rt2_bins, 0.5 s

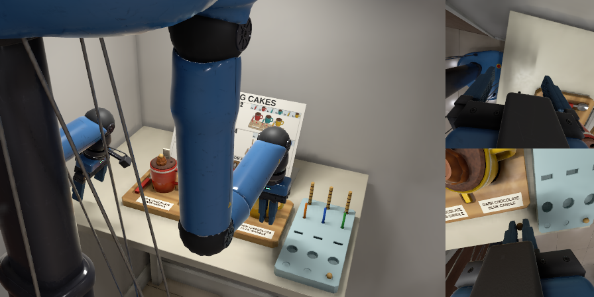R 392 -183 105, 0 -1 -100, 21 -98 1, 14. L 217 293 102, -7 27 -96, 97 24 0, 94. Base. Camera -432 -582 843, 72 47 -51, 56 -83 3

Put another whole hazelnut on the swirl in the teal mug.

0 149 217 156 128 127 130 226 128 128 128 128 128 128 1 128 128 128
